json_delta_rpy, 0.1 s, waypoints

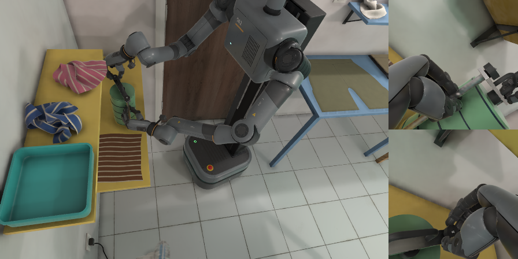R 632 -205 233, 4 -2 -100, 83 -55 5, 17, tips 17 28 123, 25 60 124, 6 63 124, -14 42 57. L 617 -77 148, 2 -100 1, -100 -2 0, 0, tips 17 -42 123, 24 -53 124, 6 -51 123, -13 -55 120. Base. Camera 768 619 1026, -36 -45 -82, -88 45 14

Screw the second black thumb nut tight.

{"right": {"position": {"x": -0.5, "y": -0.4, "z": 0.9}, "rotation": {"roll": -0.4, "pitch": 0.2, "yaw": -12.9}, "grip": 0.03, "thumb": {"thumb_x": 1.0, "thumb_y": 14.0, "thumb_z": -4.0}, "index": {"index_x": -1.0, "index_y": -7.0, "index_z": -2.0}, "middle": {"middle_x": 0.0, "middle_y": -6.0, "middle_z": -2.0}, "ring": {"ring_x": 0.2, "ring_y": -0.7, "ring_z": -0.2}}, "left": {"position": {"x": -0.8, "y": 1.1, "z": 0.4}, "rotation": {"roll": -0.3, "pitch": -0.1, "yaw": 0.4}, "thumb": {"thumb_x": 5.7, "thumb_y": -24.0, "thumb_z": -11.0}, "index": {"index_x": -2.0, "index_y": 17.7, "index_z": -8.8}, "middle": {"middle_x": 0.0, "middle_y": -1.5, "middle_z": 1.4}, "ring": {"ring_x": 0.0, "ring_y": 3.5, "ring_z": -1.6}}, "base": {"forward": -0.4, "left": 0.0, "turn_left": 0.0}}
